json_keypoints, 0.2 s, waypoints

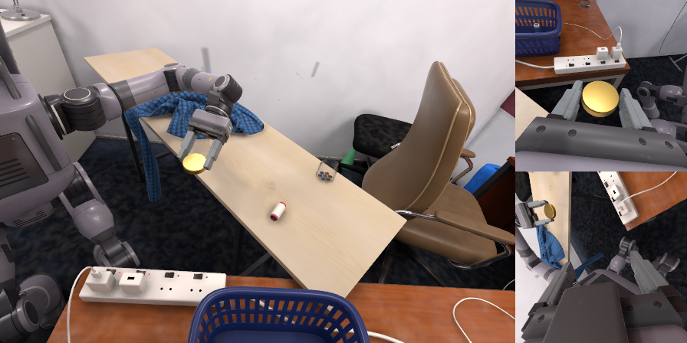R 373 12 1054, -6 57 -82, 37 -75 -55, 94. L 364 395 915, 39 -75 -53, -89 -46 -1, 60. Camera 779 156 1333, -48 55 -68, 67 73 12
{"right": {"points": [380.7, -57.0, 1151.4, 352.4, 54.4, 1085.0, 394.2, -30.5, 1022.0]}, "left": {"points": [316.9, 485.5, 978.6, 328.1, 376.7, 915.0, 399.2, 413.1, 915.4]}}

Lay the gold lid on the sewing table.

{"right": {"points": [380.9, -56.8, 1151.2, 352.5, 54.7, 1084.7, 394.4, -30.6, 1021.6]}, "left": {"points": [312.2, 530.8, 952.3, 331.1, 422.2, 893.5, 392.6, 455.4, 893.3]}}
